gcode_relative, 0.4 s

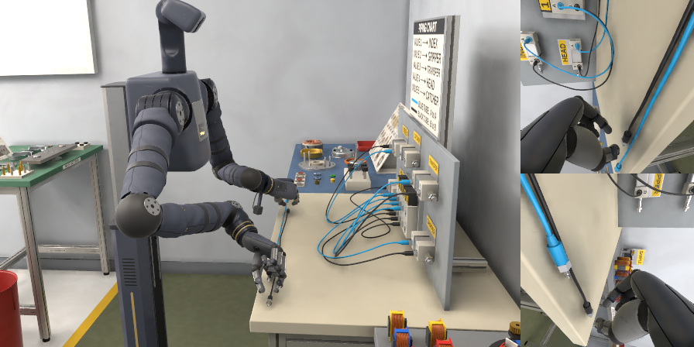R 353 -390 38, 3 -77 -64, 100 -2 8, 8, tips 15 30 125, 15 64 126, 7 44 74, -10 40 66, -22 40 60. L 361 240 36, 4 76 -64, -100 -1 -8, 8, tips 15 -30 125, 15 -64 126, 6 -43 74, -10 -40 66, -22 -40 59. Base. Camera 473 -1475 604, -12 96 -26, 99 11 -3

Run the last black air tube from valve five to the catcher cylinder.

T1 G91 G1 X0.8 Y-0.5 Z-17.4 A0.0 B0.0 C0.5 S8.6
T2 G91 G1 X-0.8 Y0.6 Z-8.6 A0.4 B0.3 C-0.5 S8.7
